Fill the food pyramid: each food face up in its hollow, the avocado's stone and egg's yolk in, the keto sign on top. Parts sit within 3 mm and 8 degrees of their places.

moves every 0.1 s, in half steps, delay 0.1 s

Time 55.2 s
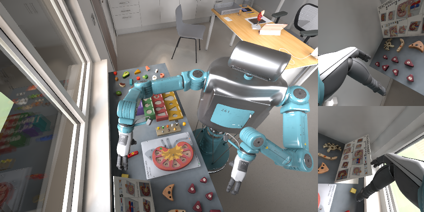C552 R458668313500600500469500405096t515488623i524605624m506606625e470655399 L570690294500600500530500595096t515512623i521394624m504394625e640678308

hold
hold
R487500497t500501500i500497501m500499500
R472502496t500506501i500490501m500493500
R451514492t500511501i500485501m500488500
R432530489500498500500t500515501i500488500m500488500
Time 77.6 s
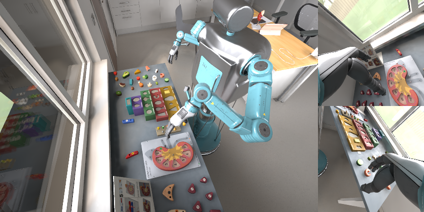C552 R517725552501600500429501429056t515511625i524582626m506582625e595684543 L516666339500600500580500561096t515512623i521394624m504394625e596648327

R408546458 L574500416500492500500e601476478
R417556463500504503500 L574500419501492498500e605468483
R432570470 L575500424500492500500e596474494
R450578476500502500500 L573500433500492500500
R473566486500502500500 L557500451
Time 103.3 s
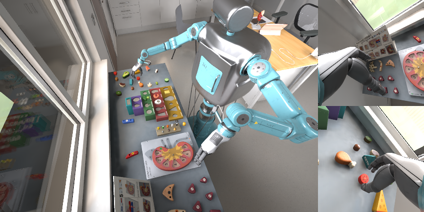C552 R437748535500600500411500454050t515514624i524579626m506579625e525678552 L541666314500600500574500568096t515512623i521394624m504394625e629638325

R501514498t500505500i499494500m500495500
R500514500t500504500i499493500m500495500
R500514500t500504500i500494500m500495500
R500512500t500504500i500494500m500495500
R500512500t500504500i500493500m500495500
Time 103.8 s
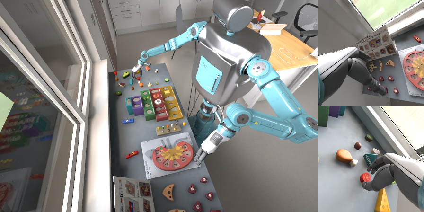C552 R437752535500600500411500454034t515521625i524569626m506571625e524680550 L541666314500600500574500568096t515512623i521394624m504394625e629638325

R500510500t500505500i500493500m500495500
R500506500t499500500i500498500m500495500
Rm500494500
Rt500505499i499496499m500499499
Rt501511498i499493498m500498498
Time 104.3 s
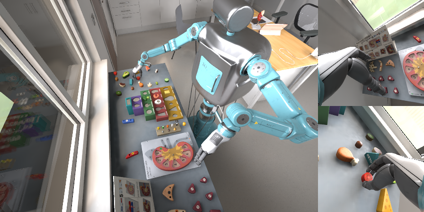C552 R437753535500600500411500454029t515521625i524565626m506565626e524680549 L541666314500600500574500568096t515512623i521394624m504394625e629638325

Rt501510499i500495499m500500499
R500498500t501509498m500498499
R501484498t501509498i499495498
R502466494m500497499
R508446473501500498500i499494498
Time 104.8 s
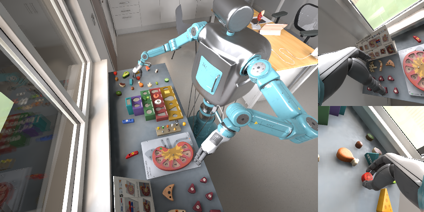C552 R437751534500600500411500454027t515523624i524564626m506566625e525679551 L541666314500600500574500568096t515512623i521394624m504394625e629638325

R517434447
R525440423t502510499m500496499
R533452406t502511498i499493499
R535464398t502512498
R535472395
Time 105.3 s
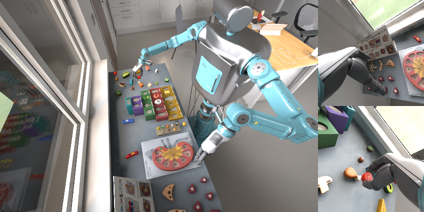C552 R443737516500600501411501454026t515523625i525564626m507566625e529677555 L541666314500600500574500568096t515512623i521394624m504394625e629638325

R534474392
R536476393
R536478393
R535484395498500499500
R532496401i498494498m500495498
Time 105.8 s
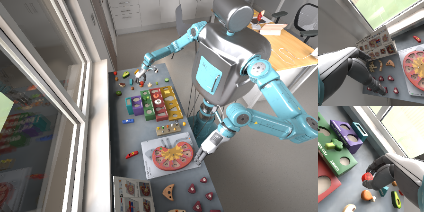C552 R453730488500600501411501454026t516524625i525563626m507566626e528686545 L541666314500600500574500568096t515512623i521394624m504394625e629638325

R530508414
R519522444
R510530475
R503522492
hold
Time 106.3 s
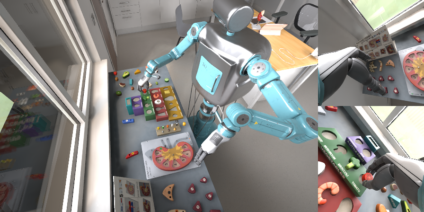C552 R458734472501600500411501454026t516524625i524563626m507566625e529692536 L541666314500600500574500567096t515512623i521394624m504394625e629638325

hold
hold
hold
R501502498
R501504496
R501508496
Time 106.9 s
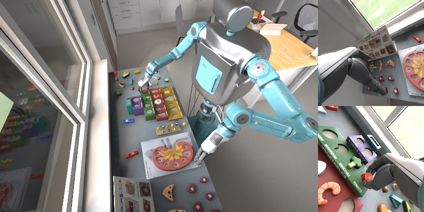C552 R458735471501600500411501454026t516524625i524563626m507566625e529692536 L541666314500600500574500568096t515512623i521394624m504394625e629638325

R498508499
R500508500
R500508500
R502510501
R500508500
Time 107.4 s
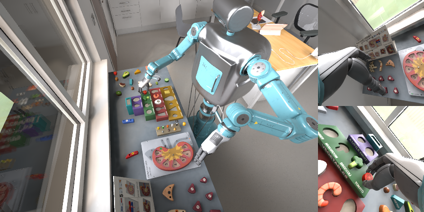C552 R458737471501600500411501454026t516524625i524563626m507566625e530692535 L541666314500600500574500568096t515512623i521394624m504394625e629638325

R500504500
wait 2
R500502500t500506499i500497499m500498499
R500504500t500499500i500499500m500499500
R500502500i500501500m500501500
Rt500499500i500502500m500502500
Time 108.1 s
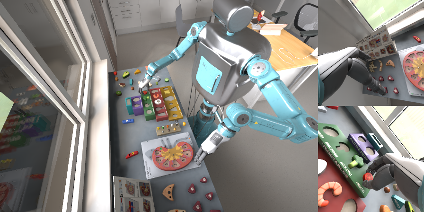C552 R458738471500600500411500454027t516522625i524563626m507566625e530692535 L541666314500600500574500568096t515512623i521394624m504394625e629638325

R500500500t500499500i500503500m500503500
R500496500t500498500i500504500m500503500
R500482500t500494500i500513500m500507500
R499466504500500503500t500496500i500510500
R500456523t500499500
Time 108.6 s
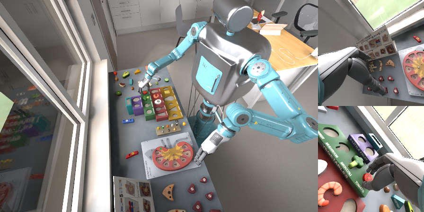C552 R458735471500600500411500454038t515518625i524571626m507572625e529692536 L541666314500600500574500568096t515512623i521394624m504394625e629638325

R500456546i500501500
R498470577
R500488600
R500500610e535458576
R500508610e536456567
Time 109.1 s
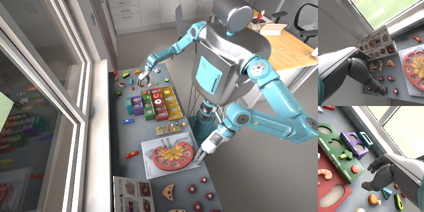C552 R458728490499600500411500454041t515518625i524575626m507575625e534683552 L541666314500600500574500567096t515512623i521394624m504394625e629638325

R500512610t500501500e534454563
R499514611500498500500e532452556
R499516611
R499514611
R500514610
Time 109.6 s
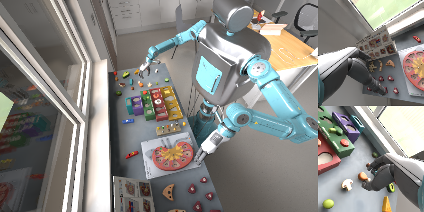C552 R458731519499600500412499453040t516519625i524574626m507575625e542670567 L541666314500600500574500567096t515512623i521394624m504394625e629638325

R500514610
R500516610
R500516610
R500520610501498498500
R500526607
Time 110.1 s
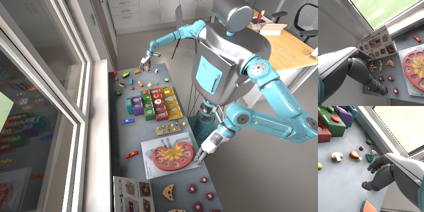C552 R458735549499600500412499453040t516519625i524574626m507575625e545664571 L541666314500600500574500568096t515512623i521394624m504394625e629638325

R501540595
R501550580
R502550550
R500540523
R499524507
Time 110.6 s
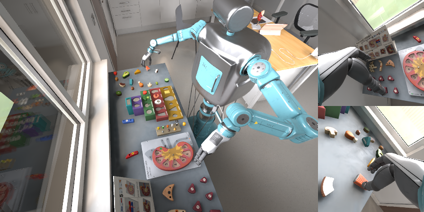C552 R458746569500600499412500452040t516519625i524574626m507575625e541671566 L541666314500600500574500568096t515512623i521394624m504394625e629638325

hold
hold
hold
hold
hold
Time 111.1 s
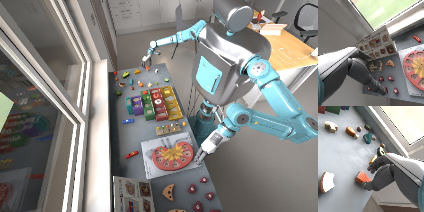C552 R458748570500600500412500452040t516519625i524574626m507575625e540672565 L541666314500600500574500568096t515512623i521394624m504394625e629638325

R500512503500498500500t500504500i500496500m500497500
R500522503t500506500i500494500m500495500
R499526502i500494500m500495500
R500524500t499505500i500494500m500495500
R500514500t499505500i500494500m500495500
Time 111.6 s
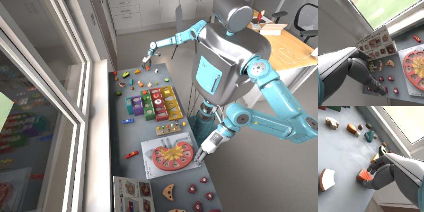C552 R458753570500600500413500451029t516525625i524568626m507570625e538675562 L541666314500600500574500568096t515512623i521394624m504394625e629638325

Rt500505500i500494500m500495500
Rt500500499i500499500m500495500
Rm500495500
Rt500505499i499496499m500499500
R500498500t501510498i499494498m500499499
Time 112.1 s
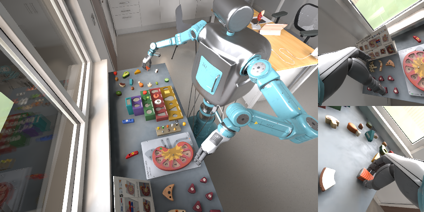C552 R458753570500600500413500451025t515525624i524566626m507564626e537675562 L541666314500600500574500568096t515512623i521394624m504394625e629638325

R501484498500498500500t501514497i499492498m500498498
R501466493t501514497i499492498m499496498
R506450469500492500500
R514446440500486500500t502513497
R521456415500480500500m500495498
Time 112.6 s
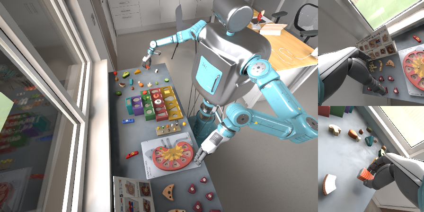C552 R460744563500600500416500446023t514527624i524565626m506565625e543670567 L541666314500600500574500568096t515512623i521394624m504394625e629638325

R524470399500474500500
R524482392497472500500
R526488390497472500500
R528492390500472500500e495492503
R527492389500472500500
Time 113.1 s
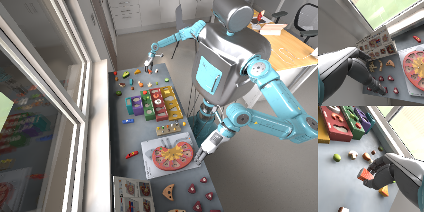C552 R467739535500600501431500427023t514527624i524565626m506565625e546667570 L541666314500600500574500568096t515512623i521394624m504394625e629638325

R527492389498474499500
R526492390498474499500
R526492390498472499500
R526492390499472502500
R527492389499472502500
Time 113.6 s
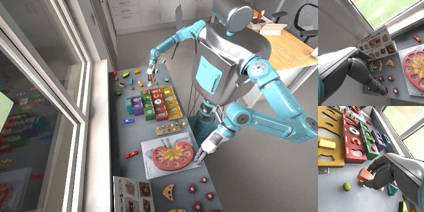C552 R473737505499600501452500412023t514527624i524565626m506565625e539669566 L541666314500600500574500568096t515512623i521394624m504394625e629638325

R527492389498472499500
R524490389498472499500
R526492390498474499500
R526492390500474500500
R527492389500472500500
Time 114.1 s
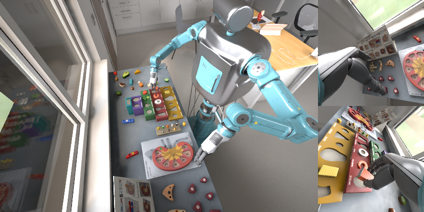C552 R481735475500600501475501403023t514527624i524565626m506565625e530680553 L541666314500600500574500568096t515512623i521394624m504394625e629638325

R527490389498472499500
R526492390498472499500e470542418
R526492390499474502500
R528492390499474502500
R528496390498472499500
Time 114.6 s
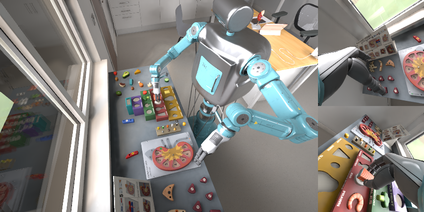C552 R488733445499600500501500400023t514527624i524565626m506565625e521689531 L541666314500600500574500568096t515512623i521394624m504394625e629639325

R526502390498472499500
R522514401500476500500
R520528416500480500500
R514536447500488500500
R506536477499494502500
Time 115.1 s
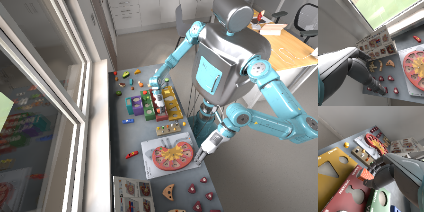C552 R493738422500600501521501402023t514527624i524565626m506565625e516692508 L541666314500600500574500568096t515512623i521394624m504394625e629639325

R502522494
hold
hold
hold
hold
R496502502500510500500
